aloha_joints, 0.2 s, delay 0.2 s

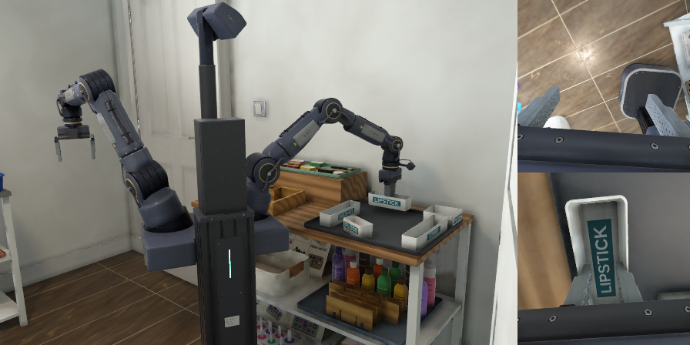R joints 85 34 -9 63 6 63 57, 61 -755 65, 0 0 -100, -49 87 0, 30. L joints 19 9 -3 82 -18 82 -20, 399 436 275, 0 0 -100, 0 -100 0, 110. Torso joints 483. Base. Camera -1397 293 552, 93 -31 -21, -32 -95 -2
[0.324, 0.152, -0.051, 1.435, -0.320, 1.431, -0.348, 1.00, 1.485, 0.601, -0.154, 1.097, 0.109, 1.097, 0.997, 0.27, 0.483, 0.000, 0.000, 0.000]

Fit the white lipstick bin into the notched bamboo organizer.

[0.325, 0.152, -0.051, 1.435, -0.320, 1.430, -0.349, 1.00, 1.480, 0.580, -0.153, 1.119, 0.104, 1.097, 0.984, 0.34, 0.483, 0.000, 0.000, 0.000]
